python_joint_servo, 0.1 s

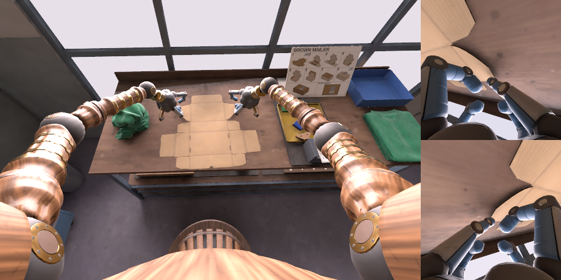R joints 35 53 -79 54 75 -50 -54, 886 -193 35, 33 42 -84, 34 78 52, 14, tips 0 0 178, 34 0 132, 0 34 132, -34 0 132. L joints 35 63 -101 59 87 -38 -42, 878 168 36, 35 -40 -85, -38 77 -52, 15, tips 0 0 179, 34 0 132, 0 -34 132, -34 0 132. Torso joints 481. Base. Head -2 59. Camera 108 -3 909, 52 -2 -86, -3 -100 0
right.servo_j([0.604, 0.931, -1.379, 0.938, 1.316, -0.874, -0.950])
right.gripper.move(0.014)
right.move_thumb(0.000, 0.000, 0.178)
right.move_index(0.034, 0.000, 0.132)
right.move_middle(0.000, 0.034, 0.132)
right.move_ring(-0.034, 0.000, 0.132)
left.servo_j([0.613, 1.100, -1.760, 1.024, 1.523, -0.660, -0.731])
left.gripper.move(0.015)
left.move_thumb(0.000, 0.000, 0.179)
left.move_index(0.034, 0.000, 0.132)
left.move_middle(0.000, -0.034, 0.132)
left.move_ring(-0.034, 0.000, 0.132)
torso.move(0.481)
base.move(0.000, 0.000, 0.000)
head.move(-0.031, 1.023)

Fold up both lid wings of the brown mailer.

right.servo_j([0.588, 0.894, -1.260, 0.813, 1.499, -0.898, -1.178])
right.gripper.move(0.015)
right.move_index(0.035, 0.000, 0.132)
left.servo_j([0.665, 1.010, -1.636, 0.957, 1.684, -0.686, -0.988])
left.gripper.move(0.014)
left.move_middle(0.000, -0.035, 0.132)
left.move_ring(-0.035, 0.000, 0.132)
